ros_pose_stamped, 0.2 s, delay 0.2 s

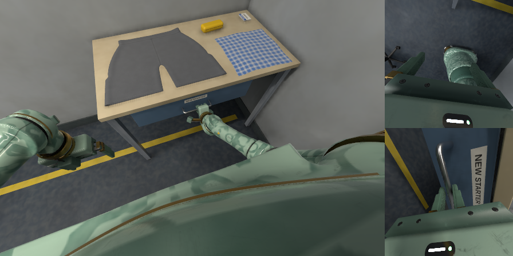R 547 -212 691, 83 -2 -56, 56 0 83, 18. L 345 239 905, 1 -1 -100, 0 -100 1, 110. Base. Head -20 63. Camera 120 -21 1370, 43 -16 -89, -34 -94 0
right_pose: {position: {x: 0.5474, y: -0.2119, z: 0.6908}, orientation: {x: 0.628, y: 0.620, z: 0.327, w: 0.337}}
right_gripper: {position: 0.0180}
left_pose: {position: {x: 0.3446, y: 0.2395, z: 0.9052}, orientation: {x: 1.000, y: 0.000, z: 0.005, w: 0.003}}
left_gripper: {position: 0.1100}
base: {forward: 0.0000, left: 0.0000, turn_left: 0.000}
head: {pan: -0.346, tilt: 1.096}

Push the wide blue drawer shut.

right_pose: {position: {x: 0.5462, y: -0.2118, z: 0.6916}, orientation: {x: 0.628, y: 0.620, z: 0.327, w: 0.337}}
right_gripper: {position: 0.0000}
base: {forward: 0.0001, left: 0.0001, turn_left: 0.000}
